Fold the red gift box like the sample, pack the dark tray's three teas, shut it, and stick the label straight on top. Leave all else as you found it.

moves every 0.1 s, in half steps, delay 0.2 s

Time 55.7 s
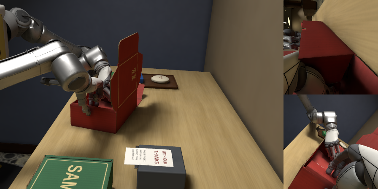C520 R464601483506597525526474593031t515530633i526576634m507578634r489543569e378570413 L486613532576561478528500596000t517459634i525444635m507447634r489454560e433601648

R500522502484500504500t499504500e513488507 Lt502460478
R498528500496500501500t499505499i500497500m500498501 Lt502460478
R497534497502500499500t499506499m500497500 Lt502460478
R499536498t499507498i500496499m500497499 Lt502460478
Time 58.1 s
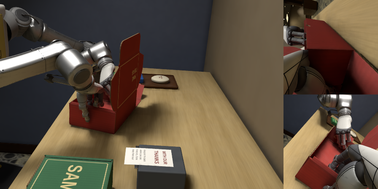C520 R463607481503600509527491596018t516535634i526569635m507569634r489547563e380566414 L486612535569570481527500596000t517459634i526446635m507446634r489454560e436594650

Rt503532486i498487496r500499500 Lt502458477i493515493
Rt503532486r500499499 Lt503458477
R500502502t503533485i498486495m499488495 Lt503459477i494516492
R501504504500502502500t503534485 Lt503459477i495517491
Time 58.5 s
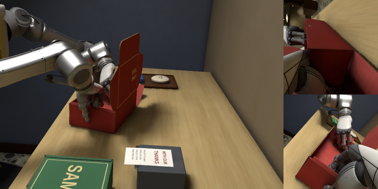C520 R463607481503600509526490596017t516535634i525569635m507568634r489547563e380567413 L486613535569570481527500596000t517459634i527447635m507446634r489454560e436594650

R501504504t503533485r500500499 Lt503459477i496518491
R500506506t502523491i499490497m499492497 Lt503459477
R500506506500500502500t500507498i500497499m500498499r500500501e505498503 Lt503459477i496517491
R499508506t500499500i500501500m500501500 Lt503459477
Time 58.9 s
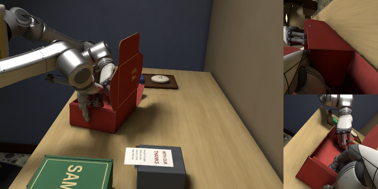C520 R463608481503600508527492596016t516536634i524568634m507568634r488547561e380566414 L486613535569570481527500596000t517459634i525446635m507446634r489454560e436593650

R499516504 Lt502459478i496518491
R499528504t500502500i500499500m500499500 Lt502459478
R498540501500500502500t501506499i501501500m500501501r501496511 Lt502459477
R498546501497500503500t501514497i500497500m500497500r501497509 Lt502459478i495517492
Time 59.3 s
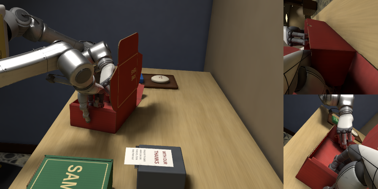C520 R464608482503600507527493596020t516533634i525569635m507569634r488547560e381566414 L486613535569570481527500596000t517459634i524446635m507446634r489454560e436594650

R496546501494502509500t502522493i499494498m499494498r500499507 Lt502459477i494516492
R496542501493502511500t503527490i499490497m499491496r500500505 Lt502459477i495517491m497520487
R496528501493500513500t504534486i499489496m499490495r500500503 Lt502459477
R494510499493500511500t504534486r500500502 Lt503458477i494515492
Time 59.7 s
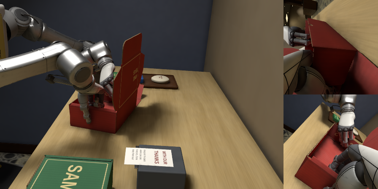C520 R464609482505600503527496596018t516533634i525567634m507567634r489545559e382566415 L486612535569570481527500596000t517459634i525446635m507446634r489454560e436593649

R494494499494502509500t504533486m500495498r500500502 Lt503458477
R494484499496502507500t504532486r500500501 Lt503459478i496517492
R496482499500502506500t504532486i499492497m500493497 Lt502459478i499519491
R498488500505502503500t503530487i498490497m500491497 Lt502459477
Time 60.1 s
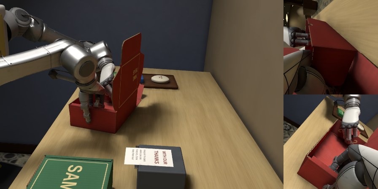C520 R464609481501600494526506596007t516538634i525561632m506561631r489547560e384563416 L486612535569570481527500596000t517459634i521446635m507446634r489454560e436594649

R499496498515502500500t503530487 Lt502459477i496516492
R497498495522502495500t503531486 Lt502458477
R498498493526502494500t503531486m499492496 Lt502459477
R497498495524502494500t503532486m499492495 Lt502459477i498518491
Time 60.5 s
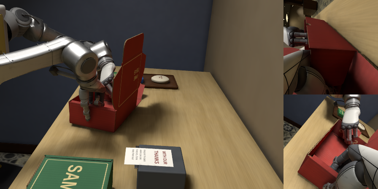C520 R463607481499600495526505596005t517539634i524560633m507560632r489548561e384562416 L486612535569570481527500596000t517459634i525446635m507447634r489454560e436593650

R499498498517502496500t503532485 Lt502459477m497520487
Rt504533485 Lt502459477
Rt504533485i500493497m500493496 Lt502459477i497516492
Rt504533485 Lt502459477
